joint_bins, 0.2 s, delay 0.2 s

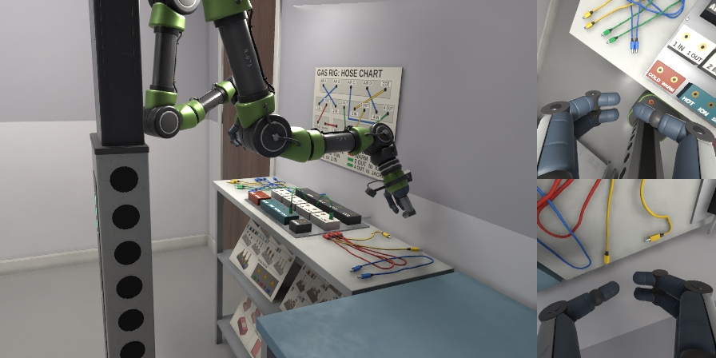R joints -2 12 80 -34 -80 -62, 627 -250 958, 46 10 -88, 19 96 21, 16, tips 0 -17 130, 12 16 130, -12 16 131. L joints 25 -15 130 25 -104 98, 356 339 1062, 0 30 -95, 46 -85 -27, 16, tips 0 17 129, 12 -16 131, -12 -16 131. Torso joints 814. Base. Camera -215 -1118 1334, 41 88 -24, 91 -42 3

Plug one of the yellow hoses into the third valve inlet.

123 136 101 117 130 181 32 128 128 128 128 128 128 128 128 128 128 128 128 128 128 128 32 128 128 128 128 128 128 128 128 128 128 128 128 128
